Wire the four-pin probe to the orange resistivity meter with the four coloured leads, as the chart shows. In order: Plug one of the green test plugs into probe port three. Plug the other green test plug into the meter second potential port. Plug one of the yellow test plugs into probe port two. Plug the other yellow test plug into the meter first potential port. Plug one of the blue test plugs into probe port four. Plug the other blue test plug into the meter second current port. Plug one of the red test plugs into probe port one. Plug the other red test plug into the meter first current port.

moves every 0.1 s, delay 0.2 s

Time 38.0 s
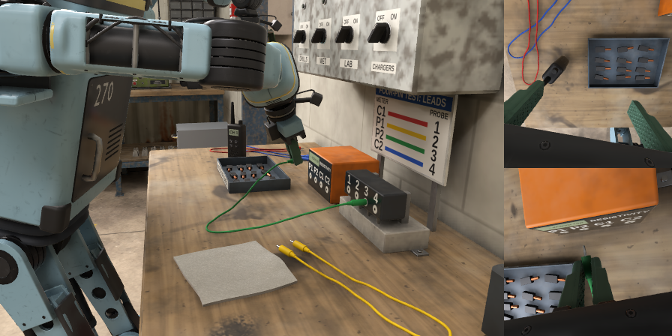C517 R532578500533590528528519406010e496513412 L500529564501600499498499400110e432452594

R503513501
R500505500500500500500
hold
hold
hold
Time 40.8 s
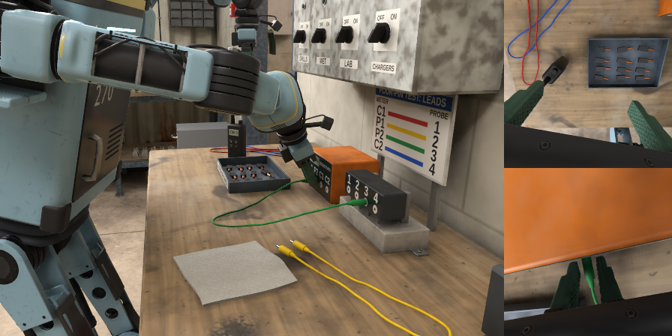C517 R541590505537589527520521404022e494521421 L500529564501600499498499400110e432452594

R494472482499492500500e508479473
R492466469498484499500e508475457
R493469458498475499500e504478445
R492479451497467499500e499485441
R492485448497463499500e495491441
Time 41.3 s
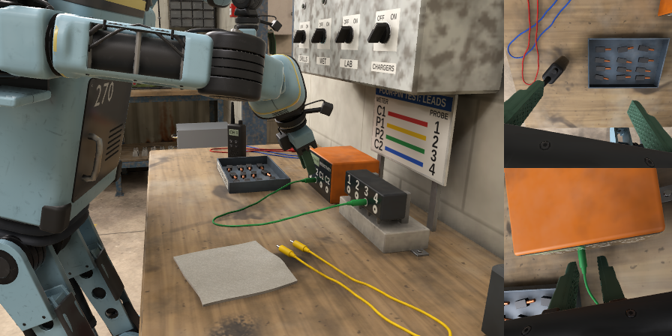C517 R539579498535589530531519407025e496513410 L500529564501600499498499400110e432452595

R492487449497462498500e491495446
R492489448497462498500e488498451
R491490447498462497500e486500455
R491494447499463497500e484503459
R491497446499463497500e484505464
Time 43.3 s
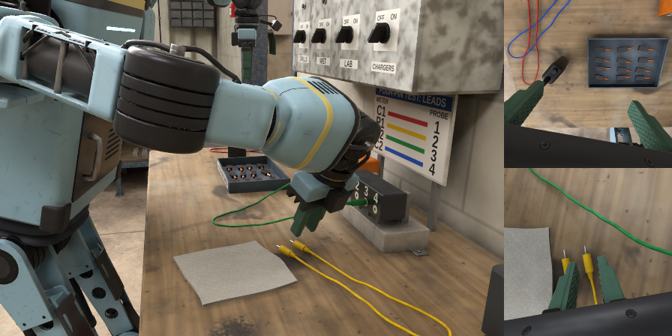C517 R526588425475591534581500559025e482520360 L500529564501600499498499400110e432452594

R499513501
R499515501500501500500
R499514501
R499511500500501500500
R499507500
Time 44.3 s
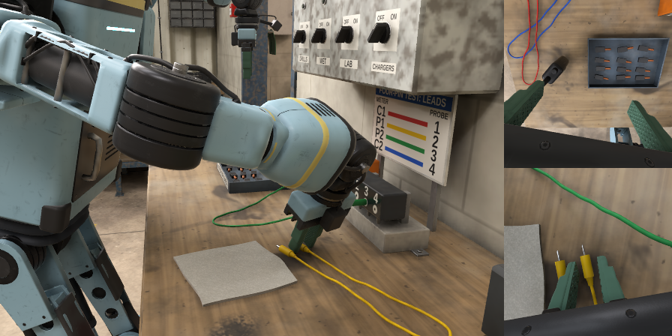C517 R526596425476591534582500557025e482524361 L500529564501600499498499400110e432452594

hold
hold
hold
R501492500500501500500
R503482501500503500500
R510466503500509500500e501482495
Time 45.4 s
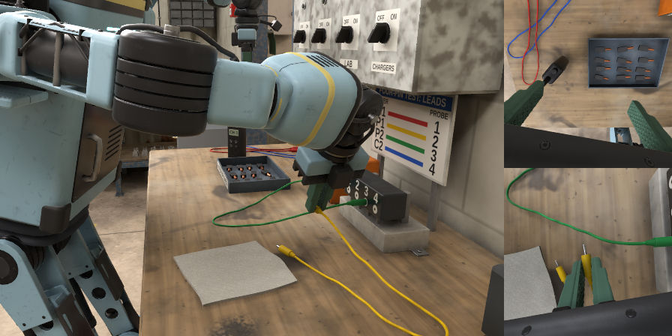C517 R533576429487591540595500530011e482516358 L500529564501600499498499400110e432452594

R510488518500536500500e500489499
R508493518500536500500e502489501
R506495517501537500500e504489504
R505498515500537500500
R505499514500536500500
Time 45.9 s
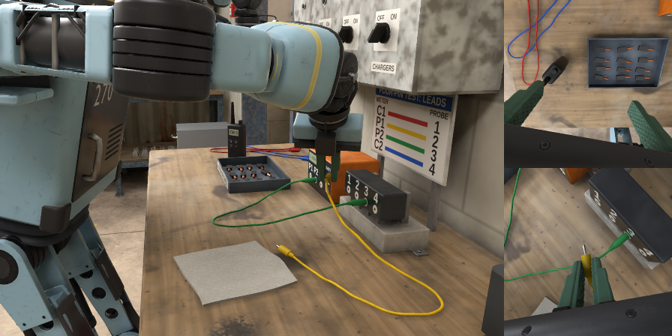C517 R539566438515591539594500465011e482508358 L500529564501600499498499400110e432452594

R504501512500537500500
R503504510500537500500
R502509508500536500500
R505521508500533501500
R510529507500528500500e512513527
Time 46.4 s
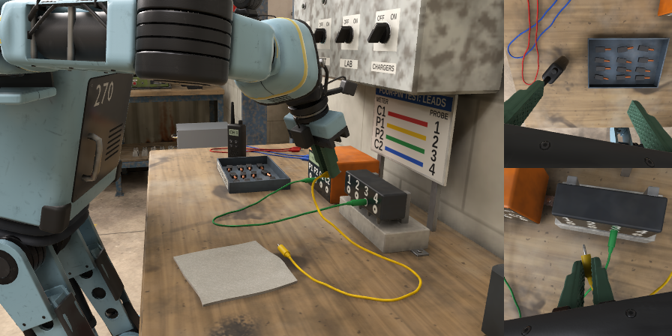C517 R542567444537590522552500414011e487505364 L500529564501600499498499400110e432452594

R510528505500517500500
R508520503
R504511500
R501503500
hold
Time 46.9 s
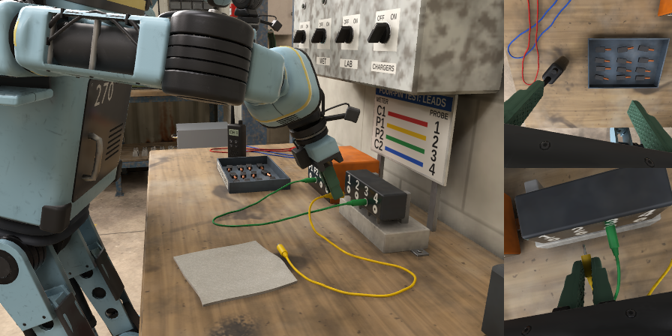C517 R546579447541591509521500402011e491511375 L500529564501600499498499400110e432452594

hold
R505500502500500499500
R510500503
R510500502501501499500
R508500502
R508500501
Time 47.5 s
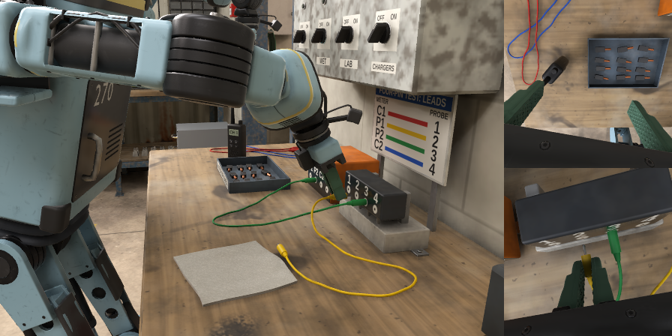C517 R548579448542590509521500402011e492512376 L500529564501600499498499400110e432452594

R508500502
R509499502500500499500
R511499502500500498500
R512499502
R513499502
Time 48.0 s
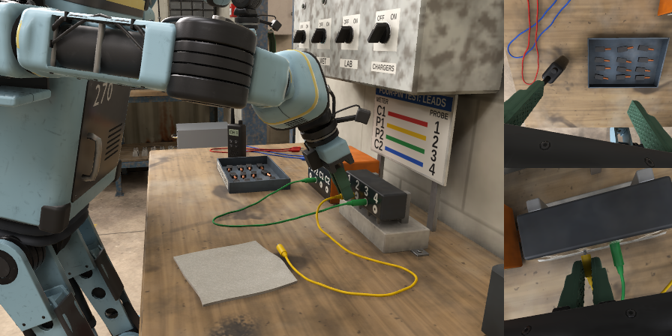C517 R551580448542590509520500402011e492512378 L500529564501600499498499400110e432452594

hold
R509499501501500497500
hold
hold
R505500501501500499500
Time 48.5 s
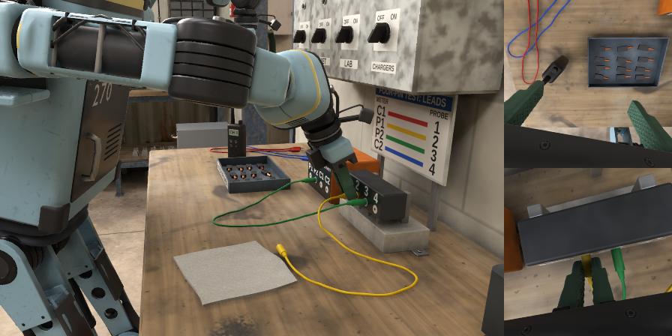C517 R553580449542590509521500402011e493513380 L499529564501600499498499400110e432452594

R501500500500500500511
R500500500
hold
hold
R499498500
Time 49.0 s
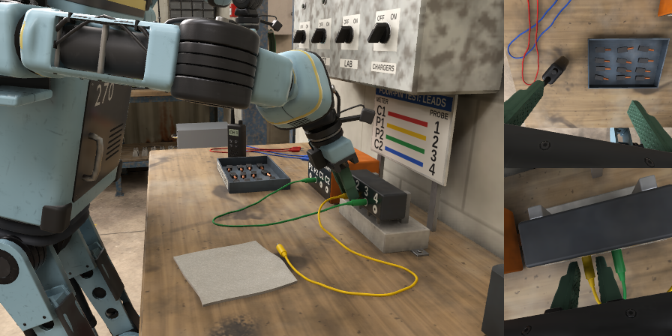C517 R553580449542590509521500402022e493513379 L500530564501600499498499400110e432452594

R498492499e500492498
R497483497500499500504e499487493
R496473488500490500500e494483480
R496470477500480500500
R494479470501471500500
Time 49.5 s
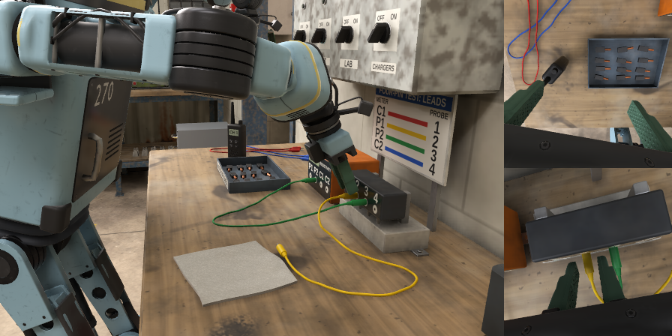C517 R552575448542590510523500403026e492510378 L500529564501600499498499400110e432452594

R488495467500465501500
R480502468500463501500
R472502472500462500500e475502464
R466507477500462500500e476504470
R463512481500462500500e479508477
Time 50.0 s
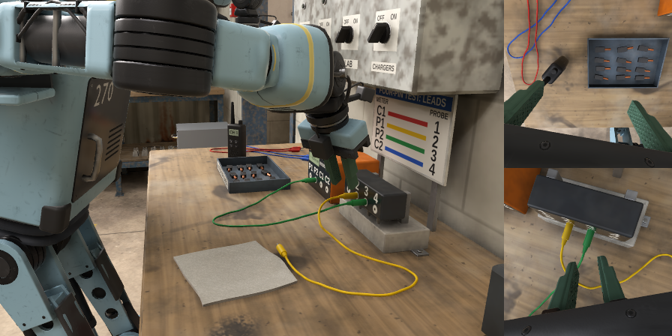C517 R545568432529590531573501431026e483507358 L500529564501600499498499400110e432452594

R462517485500461500500e483511482
R462521487500462500500e487512487
R463527489500463500500e490514492
R467530490500467500500e493514496
R478530493500479500500
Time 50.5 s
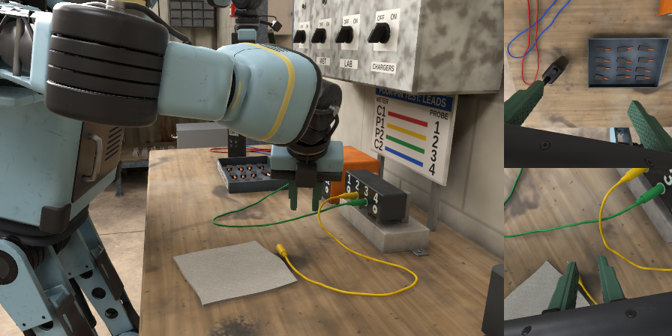C517 R525577423502590543600500494026e472511346 L500530564501600499498499400110e432452594

R491524497500491500500
R499512500500497500500
hold
R500500500
hold
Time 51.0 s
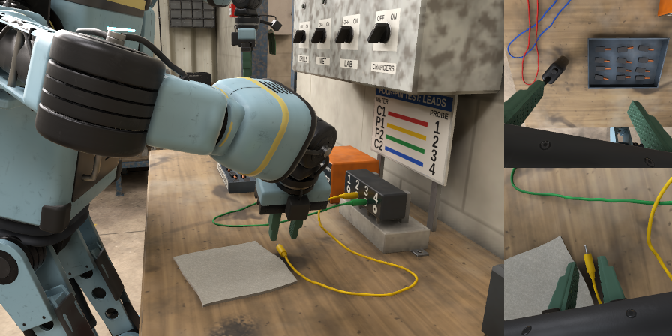C517 R517588421491590542598500521026e470517345 L500529564501600499498499400110e432452594

hold
R501505501500499500500
R502510502
R502514502499498500500
R502514502
R501513501
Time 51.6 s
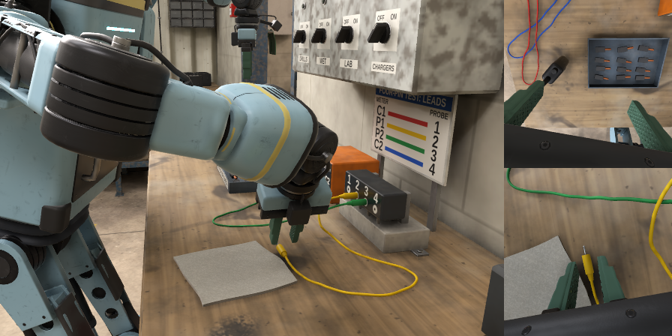C517 R517591421490590542598500522026e471518346 L500529564501600499498499400110e432452594

R500510500
R500506500
hold
hold
R500502500500500500474
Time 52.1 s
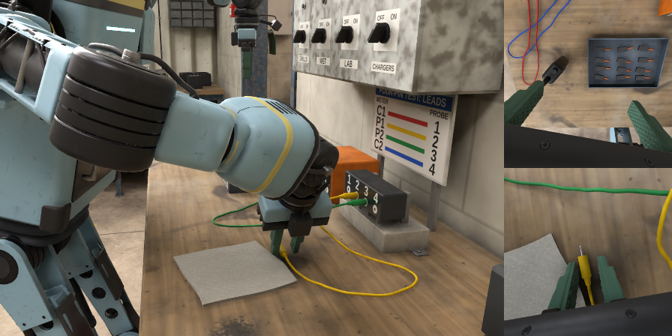C517 R518595421490591541597500523026e472521348 L500529564501600499498499400110e432452594

hold
R501502500500500499500
hold
hold
hold
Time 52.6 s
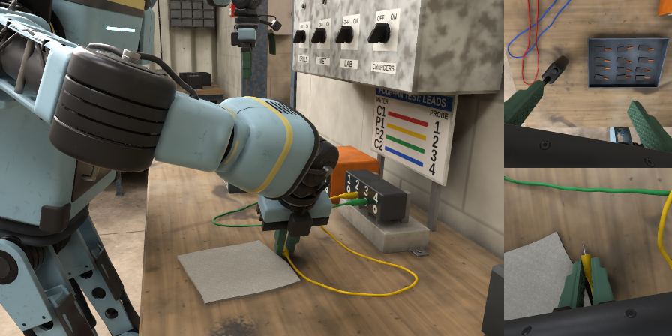C517 R518595421490591541597500523010e472521348 L500529564501600499498499400110e432452594

R501493500
R501482502e501489497
R503464506499502499500e503480498
R505450510498504500500e505475500
R508442517497507500500
R507446525497510501500
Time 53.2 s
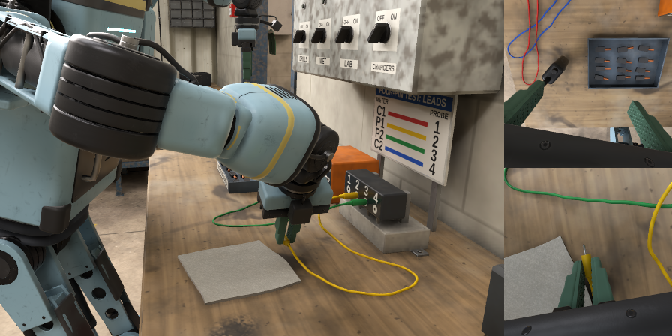C517 R518588422491591540598500522010e473517347 L500529564501600499498499400110e432452594

R509457539497514502500
R510471551497518504500e528482535
R510485559498522505500e530486543
R510494562499524505500e528491546
R508501563500525505500e525496549
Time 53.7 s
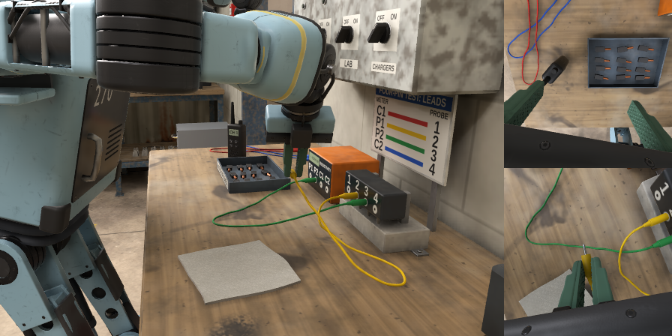C517 R523563439497593537600503500010e482505357 L500529564501600500498500400110e432452594

R508502562501526505500e521498551
R507505562502528506500e517500552
R506512561503531507500e514504552
R505518559504534507500e510507551
R505520557505536507500e506509550
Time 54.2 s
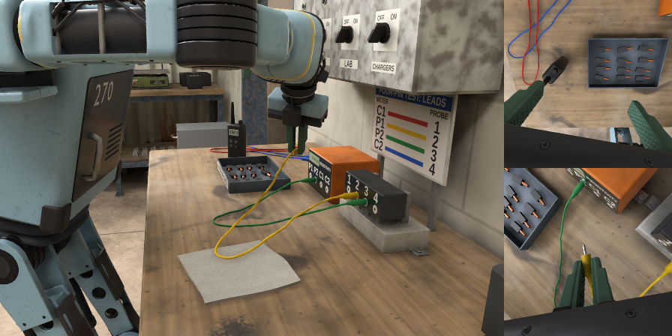C517 R528562473504593536588514455010e494502384 L500529564501600500498500400110e432452594

R504522554506536506500
R503527551507536505500
R505534544507531503500
R507538535506525502500
R508534520504515501500
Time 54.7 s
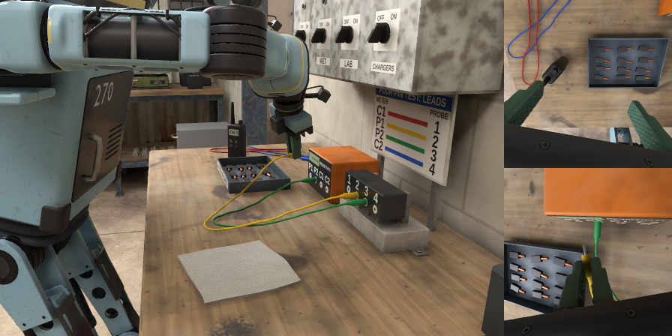C517 R530574503517591538541529414010e497508411 L500529564501600500498500400110e432452594

R507525508e495514514
R505513500
hold
R500501499
hold
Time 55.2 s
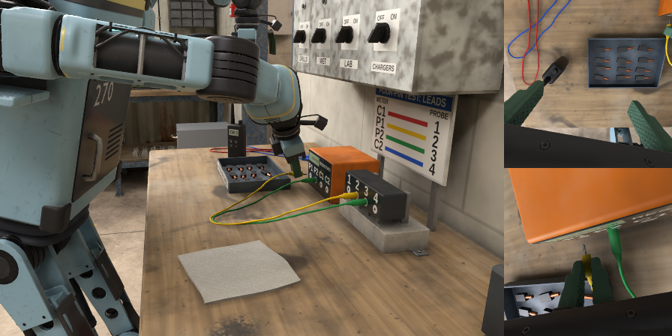C517 R533588513524589538520534408011e494517423 L500529564501600499498499400110e432452594

hold
R503501501
R506502501500500499500
R507502502500501498500
R507501502501501497500
R507502502502503493500
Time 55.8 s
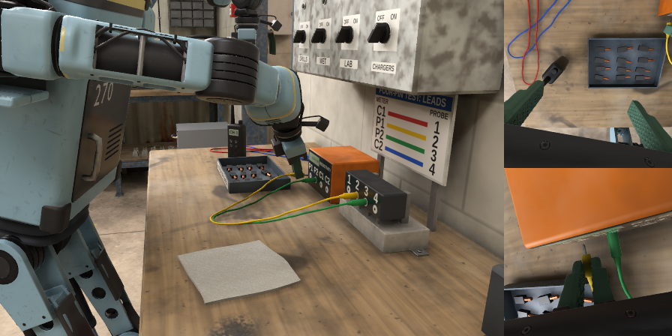C517 R534589513524589538520534408011e494518424 L500529564501600499498499400110e432452594

R509502502503504489500
R511502502502503491500
R511500501
R512500501
R514500502
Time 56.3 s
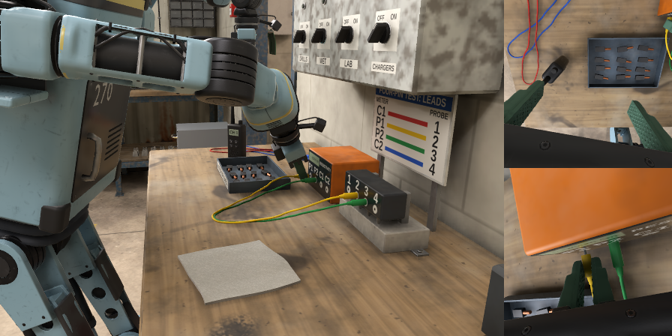C517 R537589514536585539520534408011e494518424 L500529564501600499498499400110e432452594

R513500501
R510500501501501497500
hold
hold
R505500500500501499500
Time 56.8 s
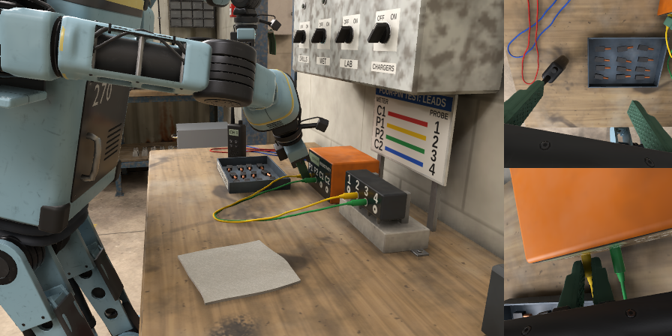C517 R538590514536585539520534408011e493518425 L500529564501600499498500400110e432452594

R501500500500500500511
R500501500
hold
R499500500
R499498499 L500500501500500500490
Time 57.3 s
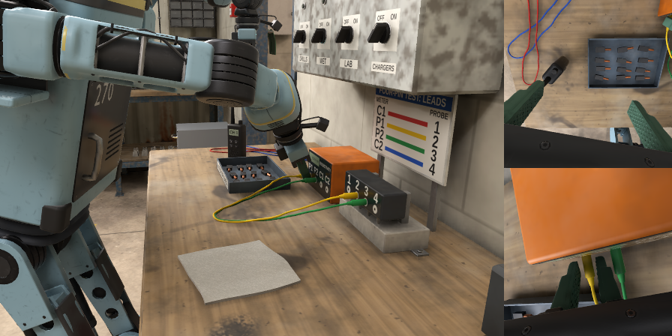C517 R539590514535585539520534408022e493518425 L500529564501600499498499400110e432452594

R499492496e503491496 L501501507500501499500
R499484491500500500504 L502501515500502498475
R498473478499500500500 L503501524500504496500
R496468463498500500538 L504502530500505495473
R499473449496500500500e506473452 L505502534500505494500
